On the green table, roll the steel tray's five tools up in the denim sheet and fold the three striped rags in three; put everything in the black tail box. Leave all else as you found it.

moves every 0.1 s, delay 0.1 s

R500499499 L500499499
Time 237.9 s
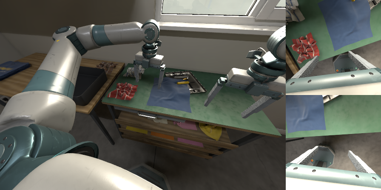C546 R585584311500600500591500458128e646554265 L505591361500600500591500458128e421533362 E525546

R500497499 L500497499
R500493499e500495501 L500493499e501495501
R499486499e500488501 L499485499e501487500
R499478499e499481501 L499478499e501481500
R499472499e499476501 L499472499e502477500
R500470499e499474501 L500470499e502475500
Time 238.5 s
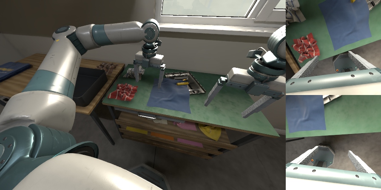C546 R585584311500600500591500458128e646553265 L505590361500600500591500458128e421533362 E525546

R500473499e499476501 L500473499e502476501
R500474499e500476500 L500474499e502476501
R499472499e500474501 L500472499e502474501
R499471499e500473500 L500471499e501473501
R499471498e500473500 L499471498e501472501
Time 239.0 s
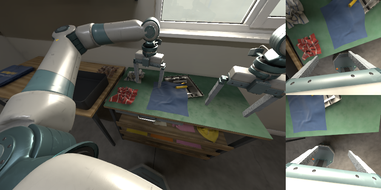C546 R585583311500600500591500458128e646552265 L505589361500600500591500458128e421532362 E525546

R500470498e500472500 L499470499e501472500
R500473499e500475500 L499473499e501475500
R500476499e500478501 L500475499e502478501
R500475499e499477501 L500475499e502477501
R499473499e500476501 L500474499e502475501
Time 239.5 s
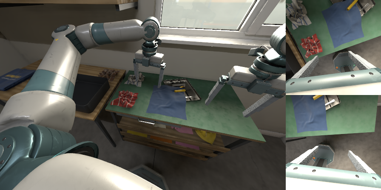C546 R585582311500600500591500458128e646552265 L505589361500600500591500458128e421532362 E525546

R499471499e500473501 L500471499e501473501
R499471498e500473500 L499471498e501473501
R500474499e500474500 L499474499e501474501
R500480499e500480499 L499480499e501479501
L500488499e501487501
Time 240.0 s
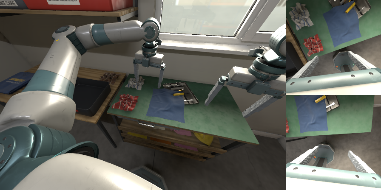C546 R585583310500600500591500458128e646553265 L505590361500600500591500458128e421533362 E525546

hold
hold
hold
hold
hold
B504498503
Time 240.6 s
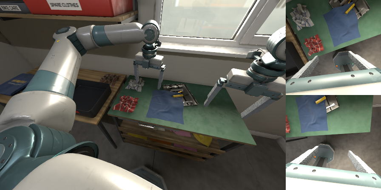C546 R585585311500600500591500458128e646554265 L505591361500600500591500458128e421533362 E525546

B513492509
B524486517
B533481523
B540477528
B546475532
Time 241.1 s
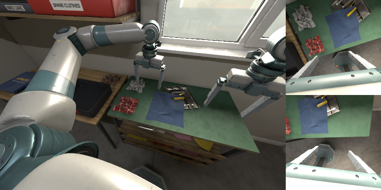C546 R585585311500600500591500458128e647554266 L506591361500600500591500458128e422534363 E525546

B548474534
B547474533
B544475531
B538479527
B530483521
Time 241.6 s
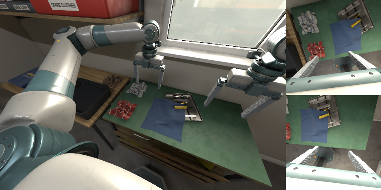C546 R585585310500600500591500458128e645554265 L505591361500600500591500458128e420533361 E525546

B521488515
B510494508
hold
hold
hold
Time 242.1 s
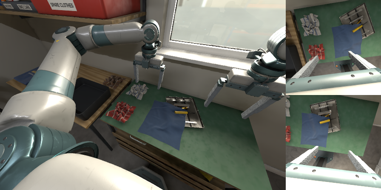C546 R584585310500600500591500458128e645554264 L505591360500600500591500458128e420533361 E525546

hold
hold
hold
hold
hold
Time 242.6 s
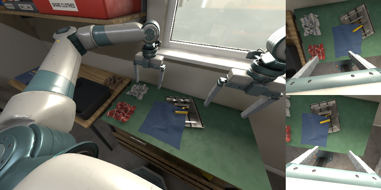C546 R585585311500600500591500458128e645554265 L505591361500600500591500458128e421533361 E525546

hold
hold
hold
E496501
E476506
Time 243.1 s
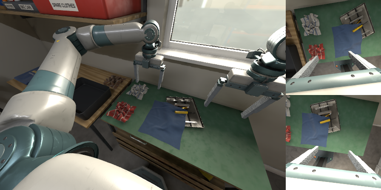C546 R585585311500600500591500458128e646554265 L505591361500600500591500458128e421533362 E525546

E446513
E420519
E411521
E426518
hold
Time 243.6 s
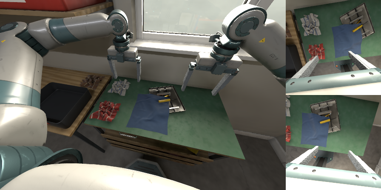C550 R559583332500600500599500485128e630553306 L468590358500600500599500485128e387532335 E509550

hold
hold
hold
hold
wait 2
R497501505500504500495e499496501
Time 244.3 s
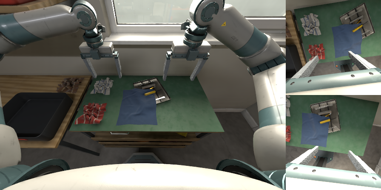C552 R542583341500600500600500501128e617552326 L449589353500600500600500501128e372531317 E500552

R493504513500509500486e498487502
R487509523500515500500e495480503
R484514529500520500490e493476504
R482518533501523500500e491477505
R482521534501524500491e488477506
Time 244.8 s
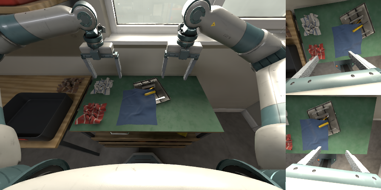C552 R538586349500600499599499483104e616547327 L449589353500600500600500501128e372531318 E500552

R483524533501524500500e485487508
R484528532501524501491
R484531531501524501500
R484534530501524501490
R485536528501524500500
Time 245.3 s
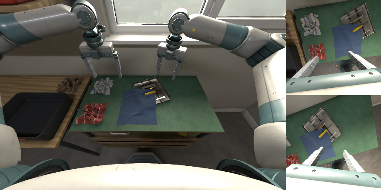C552 R531598364500600499586500448076e608543331 L449589352500600500600500501128e372531317 E500552

R486538526501524500491
R486540525501524500500
R487542524501524500491
R488543523501525500500
R488544522501524500492
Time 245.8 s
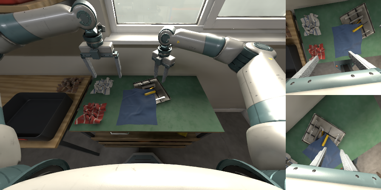C552 R525613373500600499566499425058e601550334 L449589352500600500600500501128e372531317 E500552

R489546521501523500500
R489547520501521500497
R490551519501515500500
R491554517
R493554514
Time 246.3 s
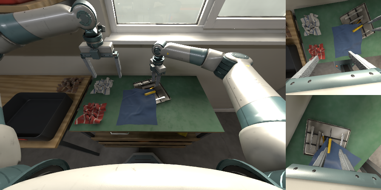C552 R520635383501600499541499409047e591564337 L449589352500600500600500501128e372531317 E500552

R494550511502500501497
R496542508
R497532506
R499519503501500500500
hold
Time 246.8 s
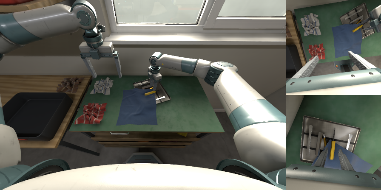C552 R519651387500600500541500409044e587572337 L449589352500600500600500501128e372531317 E500552

hold
hold
R500499499
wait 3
R501498499
hold
hold
R501504498500500500496
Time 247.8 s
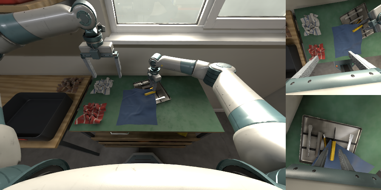C552 R518653387500600500541500409044e587573337 L449589352500600500600500501128e372531317 E500552

R501511498500500500492
R501520498
R501526499
R501527499
R500525499
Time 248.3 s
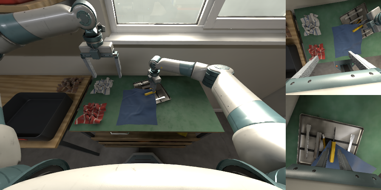C552 R518658387500600500541500409036e586576336 L449589352500600500600500501128e372531317 E500552

R501519499
R501515498
R501509499
hold
hold
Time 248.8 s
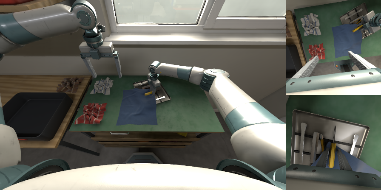C552 R519666387500600500541500409036e584580335 L449589352500600500600500501128e372531317 E500552

hold
hold
R500499498500500500494
hold
R500499499500500500494
R501499499
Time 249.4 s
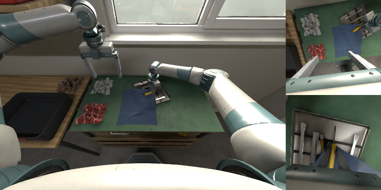C552 R518667387500600500541500409030e584580335 L449589352500600500600500501128e372531317 E500552

R501499499500500500494
hold
R501499499500500500494
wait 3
R500492499
R500484498
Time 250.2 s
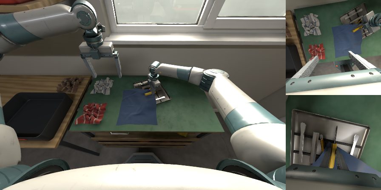C552 R519667387500600500541500409022e584580335 L449589352500600500600500501128e372531317 E500552

R501478498
R501477498
R501477498
R501478498
R501483498
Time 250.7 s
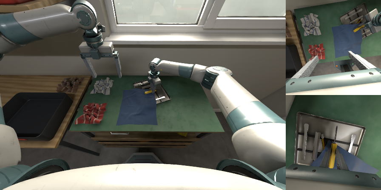C552 R519660386500600500541500409022e586577336 L449589352500600500600500501128e372531317 E500552

hold
hold
hold
hold
R503497496500499500500 L501504495500504500496
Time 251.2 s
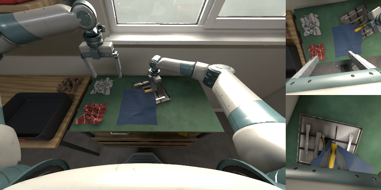C552 R519656386500600500541500409022e587575336 L449589352500600500600500501128e372531317 E500552

R505495492500497500500 L502510492500509500489
R508493486500495500500 L503517487500515500500
R510491482500493501500 L504523485500519500492
R512491479500492501500 L504527483500522500500
R512492477500492500500 L504529482500523500493
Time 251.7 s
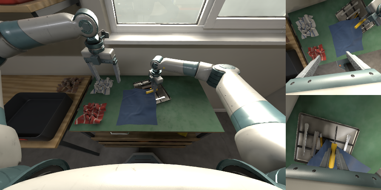C552 R522654381500600500547500412022e593573335 L450596348500600500598500481109e371536317 E500552

R513493475500492500500 L504530481500523500500
R512494474500492500500 L504530481500523500492
R512495473499492500500 L503531481500523500500
R512496473499492500500 L503532481500524500493
R512496472499492500500 L504532481500524500500e500517501
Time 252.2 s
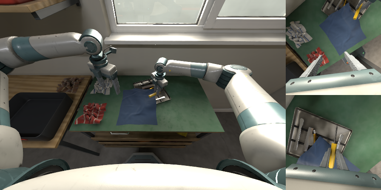C552 R526652371500600501557500418022e601572332 L451609341500600500586500450087e370544317 E500552

R513497471500492500500 L504533482500523500493
R513497470500492500500 L504532482501523500500
R513498469500492500500 L503534481500523500492
R512499469499492500500 L503533481500523500500
R513499468499491500500 L503534481500523500493
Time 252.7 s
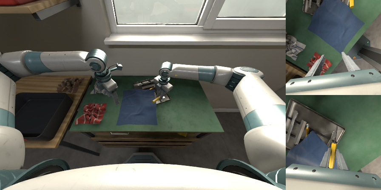C552 R531651361500600501565501424022e608572328 L452622335500600500567500426072e370550317 E500552

R513500467499490500500 L503534482500523500500
R514500464499489500500 L503535481500524500493
R515502460500489500500 L503536480500524500500
R515504456500488500500 L503536479500524499493
R515508454500487500500 L503537479500523499500e503520499
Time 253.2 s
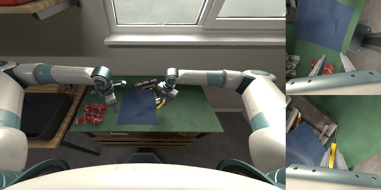C552 R537652345500600501576501436022e619573322 L454638327500600500536500407051e370561317 E500552

R515510455499487500500e519504485 L503537480500523500493
R513513460499487500500e515505487 L503538482501523500500
R511516467499487500500e512506489 L503539484500522500500
R508521476499490500500 L502537487500518500500
R505526485500493500500 L501533491500512500500
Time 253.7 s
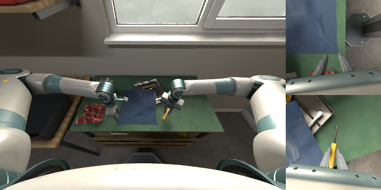C552 R542657331500600500586501449022e624574317 L455652320500600500508500400044e372568317 E500552

R502527492 L501527494
R501526496 L501521496500503500497
R501518498 L500513497500501500497
R500509499500500500500
L500501499
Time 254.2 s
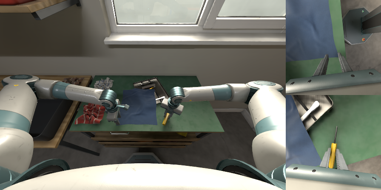C552 R543667328500600500588500453022e625580315 L455662319500600500500500400041e373574317 E500552

hold
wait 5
L500498498
hold
hold
hold
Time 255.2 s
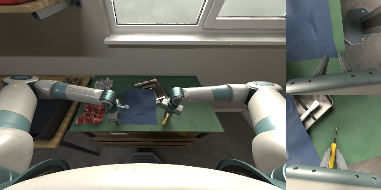C552 R543667328500600500588500453022e625580315 L455662318500600500500500400041e373575317 E500552

R500500499
R500501499
R500502499
R500503499
R500504499
R499504499
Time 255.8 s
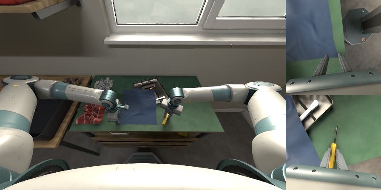C552 R543668328500600500588500453022e625581315 L455662318500600500500500400041e373575317 E500552

R499504499
R500499499
hold
hold
hold
